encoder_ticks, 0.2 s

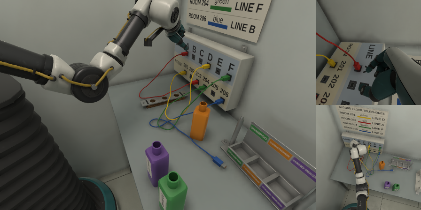R joints 44 11 83 24 -70 -71, 696 -296 240, 61 -36 -71, 55 83 5, 17, tips 16 24 124, 15 69 125, 6 44 74, -10 41 66, -21 39 59. Torso joints 405. Base. Camera 83 -633 442, 63 49 -60, 61 -80 -2
2551,2168,2987,2319,1248,1244,17,16,24,124,15,69,125,6,44,74,-10,41,66,-21,39,59,405,0,0,2048

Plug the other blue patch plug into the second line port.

2551,2168,2987,2320,1248,1244,17,15,24,124,15,69,125,6,43,74,-10,41,65,-21,39,59,405,6,9,1986
